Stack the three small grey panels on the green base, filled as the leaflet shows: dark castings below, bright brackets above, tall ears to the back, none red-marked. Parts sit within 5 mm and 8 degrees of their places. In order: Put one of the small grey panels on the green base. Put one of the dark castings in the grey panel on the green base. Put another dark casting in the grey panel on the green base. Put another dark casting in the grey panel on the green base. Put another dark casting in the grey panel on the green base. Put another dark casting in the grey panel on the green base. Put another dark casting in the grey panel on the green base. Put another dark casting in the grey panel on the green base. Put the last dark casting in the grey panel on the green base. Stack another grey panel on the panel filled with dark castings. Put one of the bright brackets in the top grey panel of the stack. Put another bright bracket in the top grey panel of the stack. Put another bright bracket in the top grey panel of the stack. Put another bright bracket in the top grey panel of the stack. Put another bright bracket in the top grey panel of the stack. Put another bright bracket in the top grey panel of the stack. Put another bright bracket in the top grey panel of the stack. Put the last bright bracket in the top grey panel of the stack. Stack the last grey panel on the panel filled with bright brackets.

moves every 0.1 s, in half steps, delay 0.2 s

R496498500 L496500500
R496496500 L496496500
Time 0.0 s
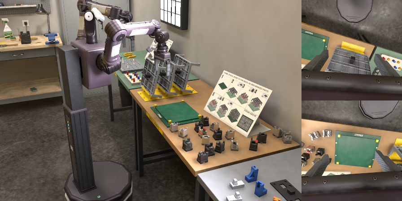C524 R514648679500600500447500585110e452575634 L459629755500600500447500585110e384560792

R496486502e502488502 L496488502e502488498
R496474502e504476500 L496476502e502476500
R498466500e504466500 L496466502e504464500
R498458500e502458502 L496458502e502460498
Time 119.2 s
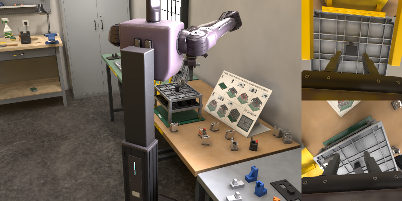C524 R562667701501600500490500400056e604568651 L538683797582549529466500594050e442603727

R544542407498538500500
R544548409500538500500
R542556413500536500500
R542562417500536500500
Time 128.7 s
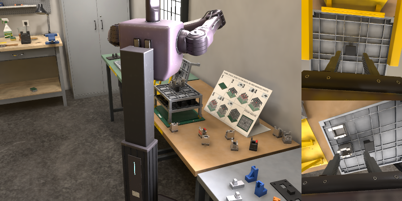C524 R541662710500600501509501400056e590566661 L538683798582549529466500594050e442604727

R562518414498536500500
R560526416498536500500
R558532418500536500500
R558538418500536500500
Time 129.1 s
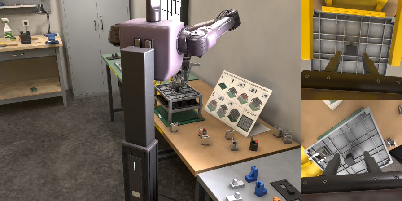C524 R554665692500600500481500402056e607568648 L538683798582549529466500594050e442604727

R558544418500536500500e549526435
R557548422500536500500e545530431
R555548424498536500500e543542425
R555550424498536500500e537540420
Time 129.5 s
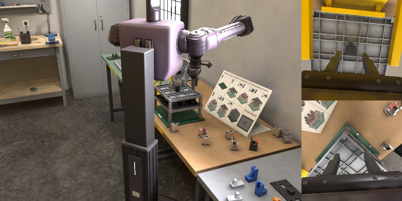C524 R565673677500600500458501409056e616572637 L538683798582549529466500594050e442604727

R555550424500536500500
R555548422500536500500
R553548423500536500500
R553548423500536500500e509540392
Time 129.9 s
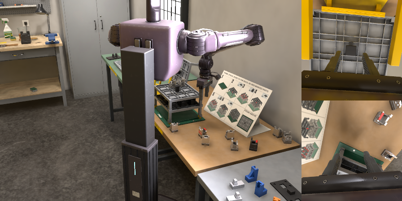C524 R579686659500600500432500427056e626582613 L538683798582549529466500594050e442604727

R555548422500536498500e502538388
R557546422500536498500
R555546424500536500500
R555546424500538500500
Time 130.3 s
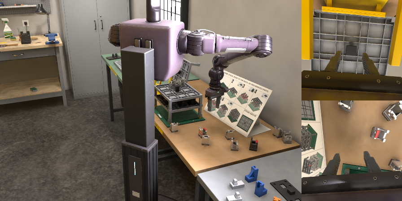C524 R592697642500600500415500448056e626589588 L538683797582549529466500594050e442604727

R553546425500536500500 L498498498
R549542429500534500500
R544536437500530498500
R533526452500522498500
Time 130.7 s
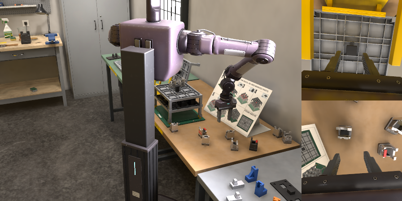C524 R602706628499600500405499470056e622589574 L538683797582549529466500594050e442604727

R522516469500514500500
R509508485500508500500
hold
hold
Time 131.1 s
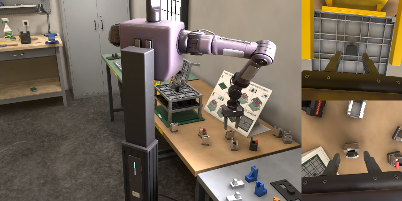C524 R609711619500600500401500485056e619588566 L538683797582549529466500594050e443604727

hold
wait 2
R496498502
hold
hold
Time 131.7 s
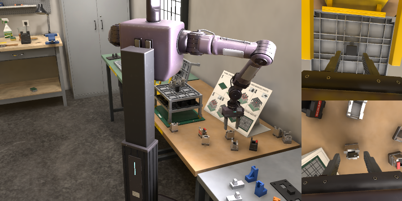C524 R609712618500600500401500486056e619588566 L538683797582549529466500594050e442604727

hold
R496518500
R496538500500498500500
R498548498e512522535
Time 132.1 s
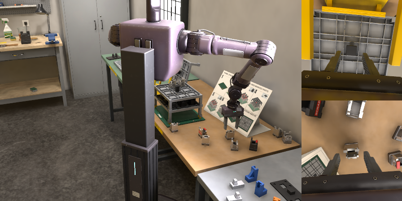C524 R609711619500600500401500486056e619588566 L538683797582549529466500594050e442604727

R500548500502498500500
R498542498
R500528502
hold
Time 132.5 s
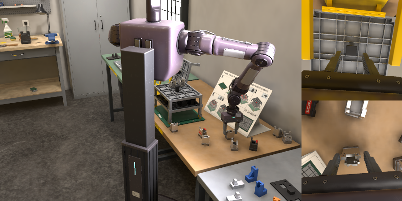C524 R609723619500600500401500484056e622594574 L538683797582549529466500594050e442604727

R496502498
hold
R498498498500500500467
hold
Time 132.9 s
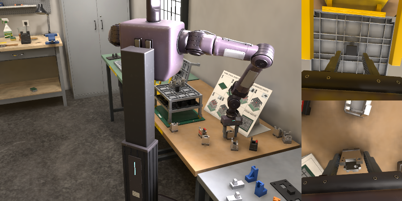C524 R609725619500600500401500484056e622595576 L538683797582549529466500594050e442604727

hold
hold
hold
hold
hold
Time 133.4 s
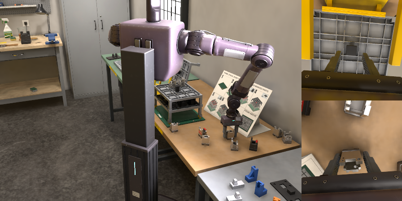C524 R609725619500600500401500484046e622595576 L538683797582549529466500594050e442604727

hold
R498496498
R498478498500496498500
R496456502500492498500
R485434515500484500500
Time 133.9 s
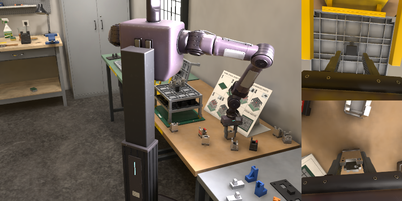C524 R609725619500600500401500484041e622594575 L538683797582549529466500594050e442604727

R470422528500474500500
R453424545500468500500
R442434558500464500500
R436440564498464500500
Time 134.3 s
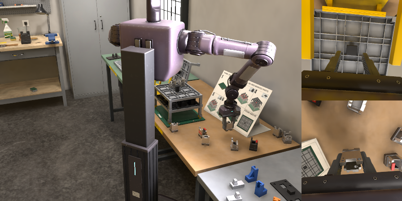C524 R603709625500600501406500466041e621590570 L538683797582549530466500594050e442604727

R433444566498466500500
R433446568500466500500e522510590
R431446565500464500500e519504604
R431446565500464500500e513504609
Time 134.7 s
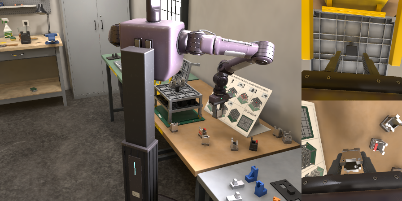C524 R589696640500600500418500442041e625592584 L538683797582549529466500594050e443604727

R431448565500466500500e504500615
R431448567500466500500e496486622
R431450569500464500500e485460631
R431452569500464502500e471444628
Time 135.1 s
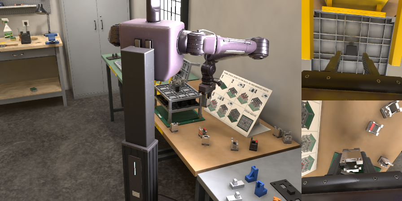C524 R574685654500600500437500422041e626592609 L538683797582549529466500594050e442604727

R431454569500466500500e462438616
R431458569502466500500e449450607
R429464571502466500500e441446598
R429468571500466502500e436454588
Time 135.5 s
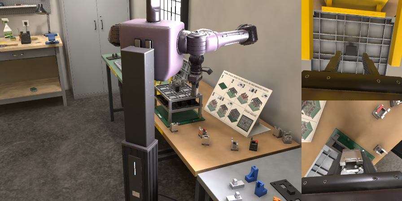C524 R561677668501600500457500410041e620582630 L538683798582549529466500594050e442604727

R429470571500464500500e435474578
R427474573502464500500e429486571
R429476575502466500500e428484563
R429480573500466502500
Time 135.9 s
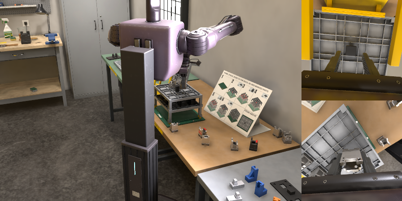C524 R546670685501600499483500402041e606573650 L538683798582549529466500594050e442604727

R427484571502464502500
R429496571502466500500
R433512570502466500500
R444536558502468500500
